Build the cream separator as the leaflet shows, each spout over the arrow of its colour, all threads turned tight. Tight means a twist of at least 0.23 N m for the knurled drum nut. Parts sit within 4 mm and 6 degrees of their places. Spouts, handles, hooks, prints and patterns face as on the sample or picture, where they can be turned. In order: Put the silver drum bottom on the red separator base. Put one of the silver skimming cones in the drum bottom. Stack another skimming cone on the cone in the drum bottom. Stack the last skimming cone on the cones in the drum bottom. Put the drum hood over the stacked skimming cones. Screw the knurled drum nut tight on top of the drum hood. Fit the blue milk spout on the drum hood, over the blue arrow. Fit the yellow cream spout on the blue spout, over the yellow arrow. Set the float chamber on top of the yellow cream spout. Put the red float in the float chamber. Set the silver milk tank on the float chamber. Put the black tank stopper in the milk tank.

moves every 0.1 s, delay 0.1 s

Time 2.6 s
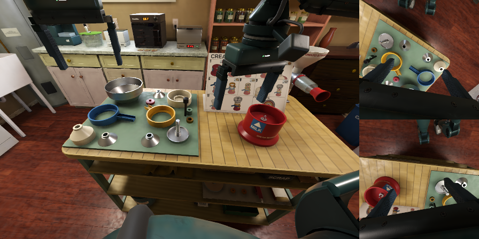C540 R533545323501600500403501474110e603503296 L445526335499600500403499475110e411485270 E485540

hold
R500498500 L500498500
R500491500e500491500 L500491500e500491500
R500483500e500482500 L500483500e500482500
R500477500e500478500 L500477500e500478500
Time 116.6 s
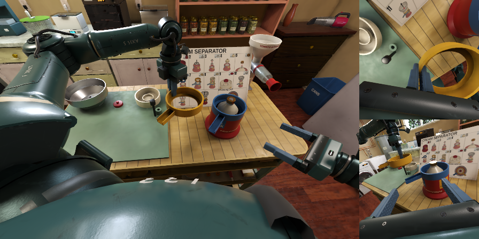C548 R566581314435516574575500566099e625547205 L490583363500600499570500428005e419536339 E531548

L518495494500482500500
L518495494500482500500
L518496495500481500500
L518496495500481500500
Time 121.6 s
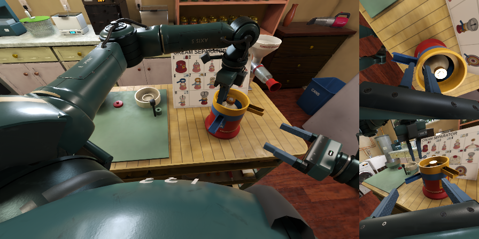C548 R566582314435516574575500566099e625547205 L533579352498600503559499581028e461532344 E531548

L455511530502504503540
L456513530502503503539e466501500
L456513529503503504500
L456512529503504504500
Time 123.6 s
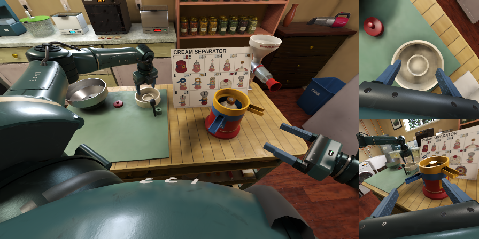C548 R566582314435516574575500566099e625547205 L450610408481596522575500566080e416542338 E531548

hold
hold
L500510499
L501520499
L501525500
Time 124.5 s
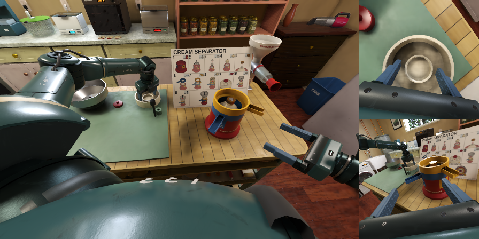C548 R566582314435516574575500566099e625547205 L451622408481596522575500566080e419546338 E531548

L500502499500500500500
hold
L500500500500500500460
L501500500500500500460
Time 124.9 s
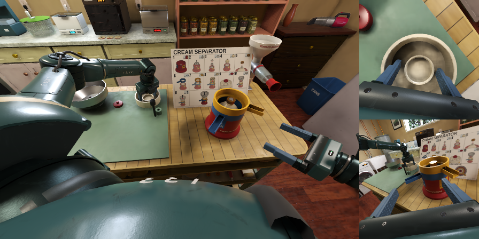C548 R566582314435516574575500566099e625547205 L451623408481595523576500566080e419547338 E531548

L500500500500500500460
L500500500500500500460
L500500500500500500490
L500500500500500500490
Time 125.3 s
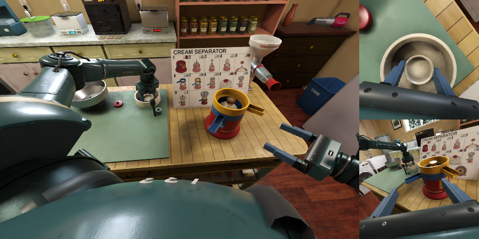C548 R566582314435516574575500566099e625547205 L451623408481595523576500566062e419547338 E531548

L500500500500500500490
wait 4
L500490500
L501478500
L502465500
L504456498
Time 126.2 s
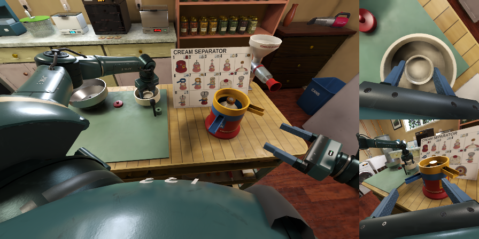C548 R566582314435516574575500566099e625547205 L451617408481595523576500565062e418545338 E531548

L509453494
L516456490e498483501
L524460485e504482502
L532467479e508487504
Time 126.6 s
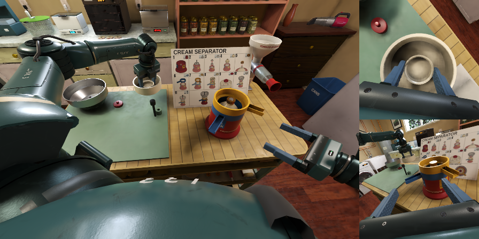C548 R566582314435516574575500566099e625547205 L456597404481595523576499566062e415538337 E531548

L538474475
L541481473499500500500
L543485472
L544487471
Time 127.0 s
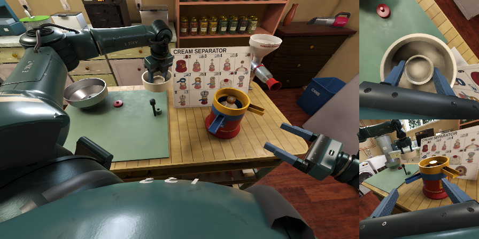C548 R566581314435516574575500566099e625547205 L473586393481595523576500566062e420533339 E531548

L543488472
L544488471
L543487472
L543487472e533490506
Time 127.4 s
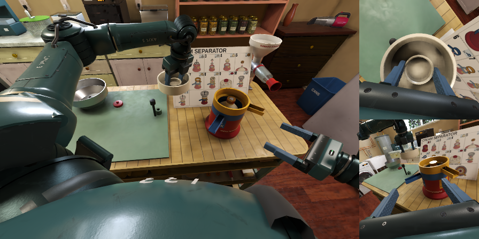C548 R566581314435516574575500566099e625547205 L492581380480595523576500566062e431531343 E531548

L543488472
L543487471
L543487472
L543487472e541487498
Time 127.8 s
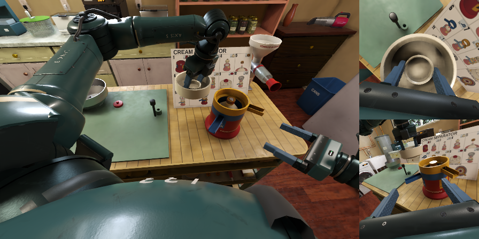C548 R566582314435516574575500566099e625547205 L511575368480595523576500566062e446528345 E531548

L543489472e541481494
L542492472
L538499474
L533506478
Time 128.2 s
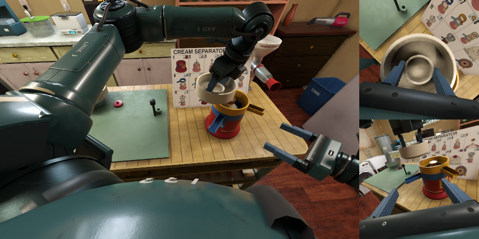C548 R566581314435516574575500566099e625547205 L530571355480595523576500566062e464522342 E531548

L521512486
L509513494
L501509499
L500503500
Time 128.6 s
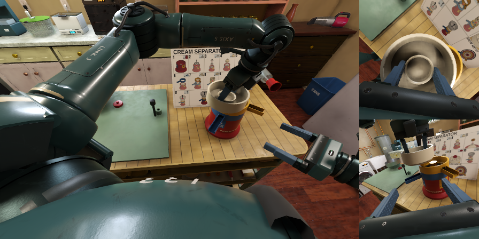C548 R566581314435516574575500566099e625547205 L538576350481595523576500566062e473524340 E531548

hold
hold
L505500506
L511500513
L516501518
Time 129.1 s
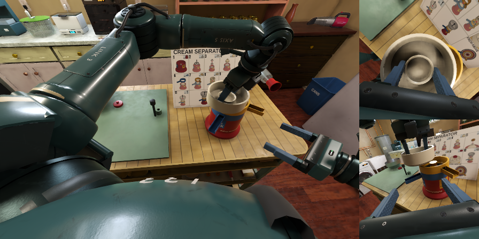C548 R566581314435516574575500566099e625547205 L539576351481595523576500565062e474524340 E531548

L519502520501500500500
L518503520
L516504517
L510506511
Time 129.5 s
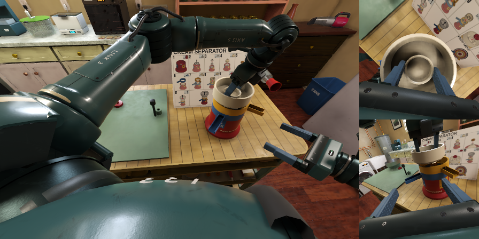C548 R566581314435516574575500566099e625547205 L546577359480595523575500566062e483526337 E531548

L504508504
L500508500
L499507500
L500506500
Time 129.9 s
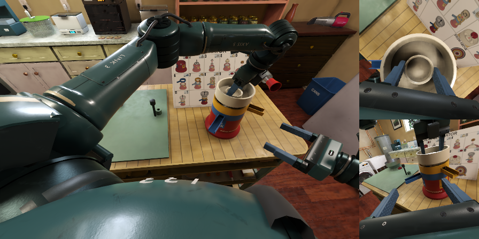C548 R566581314435516574575500566099e625547205 L549580362481595523576500565062e486528336 E531548

L500505500
L500503500
hold
hold
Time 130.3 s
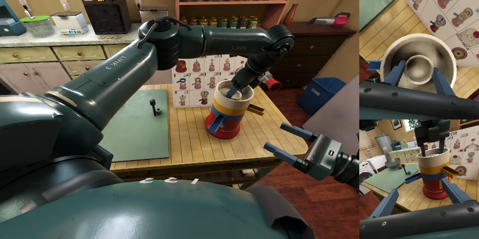C548 R566581314435516574575500566099e625547205 L549583362481595523576500565062e486529336 E531548

L500500500500500500512
hold
hold
hold
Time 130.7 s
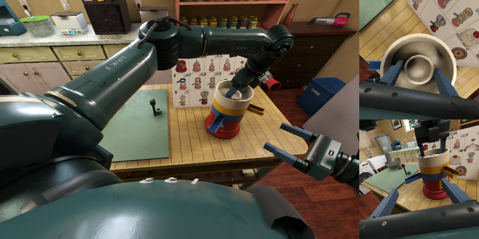C548 R566581314435516574575500566099e625547205 L549583362481595523576499565074e486529336 E531548

L500499500500500500504
hold
L500494500
L500485500
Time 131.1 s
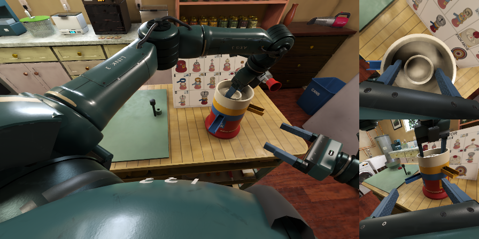C548 R566581314435516574575500566099e625547205 L549582362481595523576500565078e486529336 E531548

L499473500
L496462501
L484464505500502500500
L466480509500504500500
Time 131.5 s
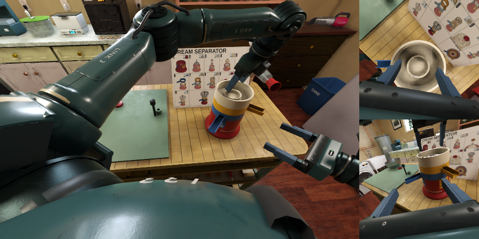C548 R566581314435516574575500566099e625547205 L548571362481595523576499565078e485523335 E531548

L454498513500506501460
L450509514500506501460
L451514513500506500460
L451515513500506500468
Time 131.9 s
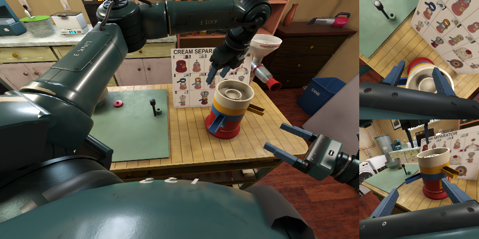C548 R566581314435516574575500566099e625547205 L527569368483595525581499558060e466521342 E531548

L451515513500506501500
L450515513500506501500
L450514513500506501500e451505496
L451514513500506500500
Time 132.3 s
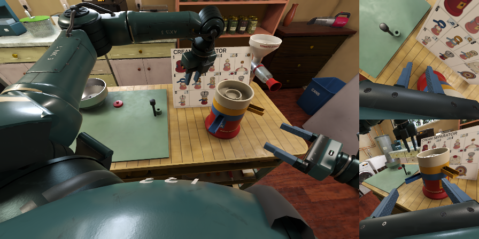C548 R566581314435516574575500566099e625547205 L505575374485595527587500550032e443525344 E531548

L451514514501506500500
L450515513500506501500
L451514513500506501500
L451514514501506500500
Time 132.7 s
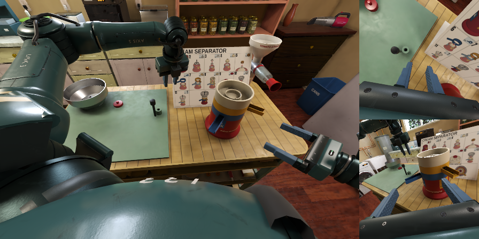C548 R566581314435516574575500566099e625547205 L483582380487595529591500542032e422529340 E531548

L451514513501506500500
L450514513500506500500
L451515514500506500500
L451515514501506501500
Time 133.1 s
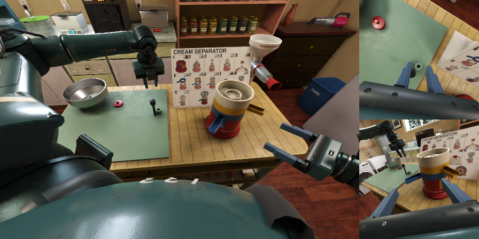C548 R566581314435516574575500566099e625547205 L461588386490595531594500533032e405533331 E531548

L451514513501506501500
L451514513501505500500
L451514514501505500500
L450514514501506500500
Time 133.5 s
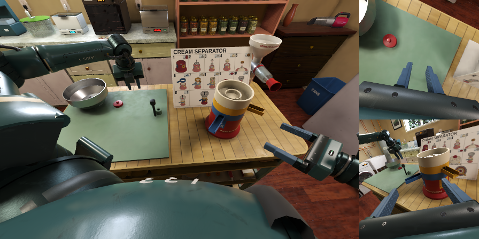C548 R566581314435516574575500566099e625547205 L439595392492594532597500525032e394537321 E531548

L451515513501506500500
L453517513501506501500
L457520512501505501500
L463524510500504500500
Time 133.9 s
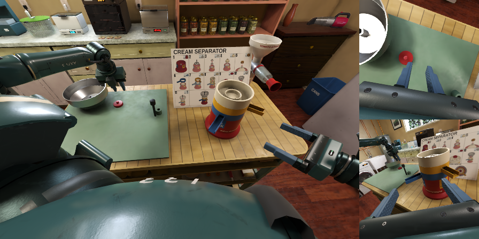C548 R566581314435516574575500566099e625547205 L419602398494594534599500516032e388538314 E531548

L474524506500503500500
L487520503
L496513501501501501500
hold
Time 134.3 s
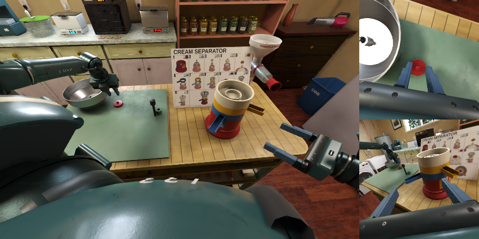C548 R566581314435516574575500566099e625547205 L409612400496594534599500512032e387539313 E531548

L501501500500500500500
hold
hold
L500507499
L501515499
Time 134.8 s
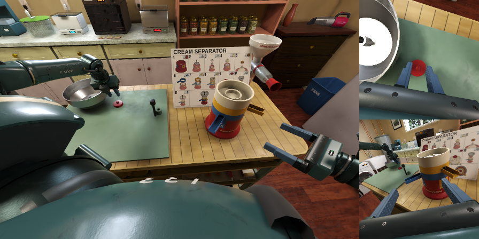C548 R566581314435516574575500566099e625547205 L409612400496594534599500512032e387539314 E531548

L501520499
L501519499
L500515499
L500509500
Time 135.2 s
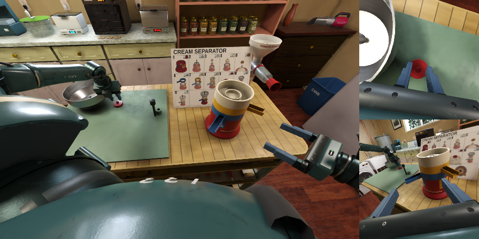C548 R566581314435516574575500566099e625547205 L410620400496594534599500512032e389540315 E531548

L500505500
hold
hold
L500499500500500500468
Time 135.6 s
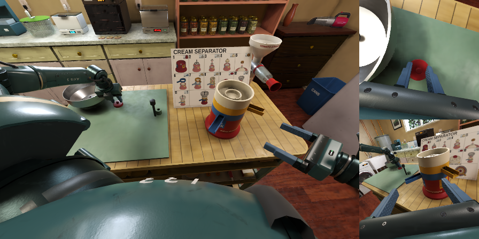C548 R566581314435516574575500566099e625547205 L410623400496594534599500512032e389541316 E531548

hold
hold
hold
hold
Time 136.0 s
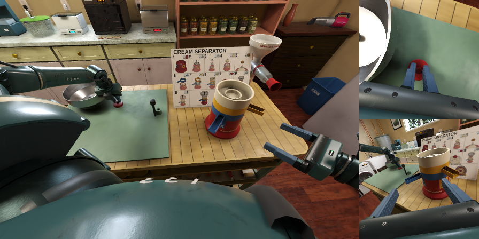C548 R566581314435516574575500566099e625547205 L410623400496594534599500512013e389541316 E531548

hold
hold
hold
L501490500
L504479499500501500500
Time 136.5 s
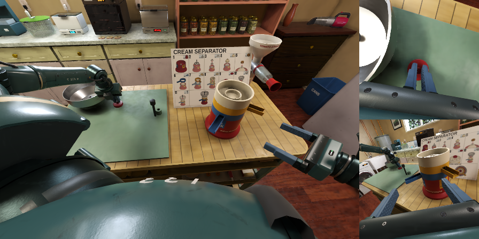C548 R566581314435516574575500566099e625547205 L410622400496594534599500512011e389541316 E531548

L512469497500503500500
L522464495500506500500
L533466492499508500500
L541470490499511500500
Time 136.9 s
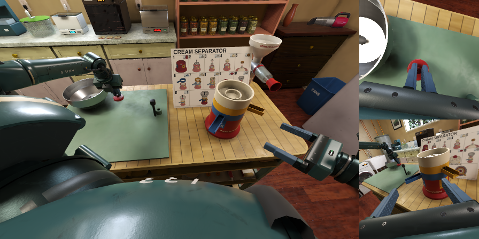C548 R566581314435516574575500566099e625547205 L416608398498594535600500505011e387539313 E531548

L547476489500512500500
L550480488500513499500
L550482487499513499500
L549482487499513500500
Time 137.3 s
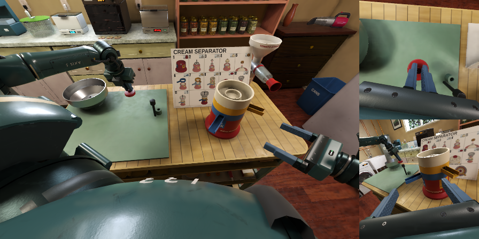C548 R566581314435516574575500566099e625547205 L437598393504594534599500487011e388538315 E531548

L550482488500513500500
L550482488500513500500e515495517
Re501498500 L549483487500512499500e517493518
L549483487500512499500
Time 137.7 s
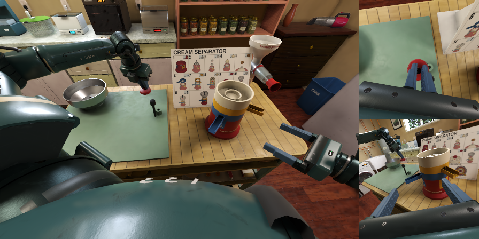C548 R566582314435516574575500566099e625548205 L459590387510594533595501468011e394538321 E531548

L549482487500513500500
L550482487499514500500
L550482487500513500500
L550482487500513499500
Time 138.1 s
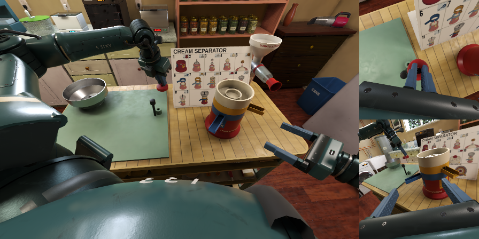C548 R566581314435516574575500566099e625546206 L481581381517594530586501450011e403534330 E531548

L549483487500513499500
L548482487500512500500
L549482487500512500500
L550482487500513500500e538489514
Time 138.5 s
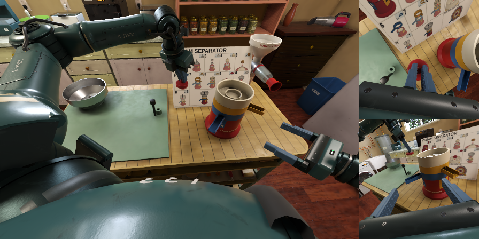C548 R566581314435516574575500566099e625546205 L503573375522594526575501434011e417531338 E531548

L549482487500513500500e538487511
L549482487500513499500e541488509
L549483487500513499500
L549483486500513499500
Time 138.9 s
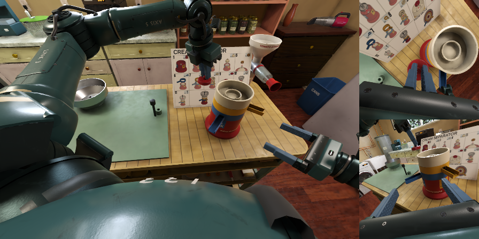C548 R566581314435516574575500566099e625547206 L524566370527594521560500420011e435526343 E531548

L549489486500513500500
L547498487500512500500
L537513490500509499500
L525524493501507499500
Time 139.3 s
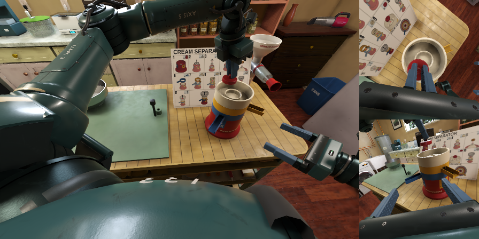C548 R566581314435516574575500566099e625547206 L543562364529594515546500411011e454524344 E531548

L513525497
L504519499
L500510499
hold
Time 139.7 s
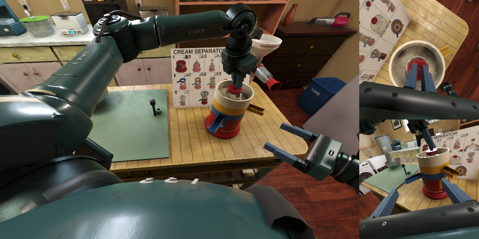C548 R566581314435516574575500566099e625546206 L550572362531594514540501408011e459529344 E531548

hold
L500504501
L500508501
L500509500
L500507500
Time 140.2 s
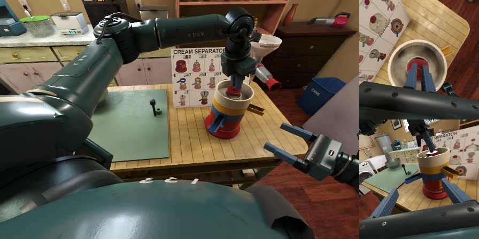C548 R566581314435516574575500566099e625547206 L550574363531594514540501408011e459530344 E531548

L500506500
L500507500501500500500
L500507500
L500507500
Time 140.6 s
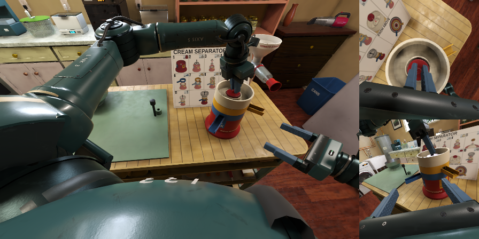C548 R566581314435516574575500566099e625547206 L550577362531594514540501409011e459531344 E531548

hold
hold
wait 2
L500500500500500500512
L500500500500500500516
